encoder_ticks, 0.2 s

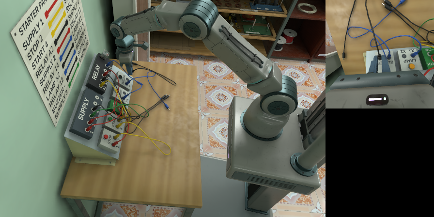R joints 5 51 -18 74 12 62 -31, 643 -167 916, -10 -2 -99, -14 99 -1, 10. Torso joints 535. Base. Camera 366 653 1692, 9 -63 -77, -98 -20 6
2105,2630,1849,2889,2186,2757,1694,10,535,0,0,2048

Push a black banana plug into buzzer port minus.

2106,2631,1850,2889,2187,2756,1693,0,535,0,0,2048
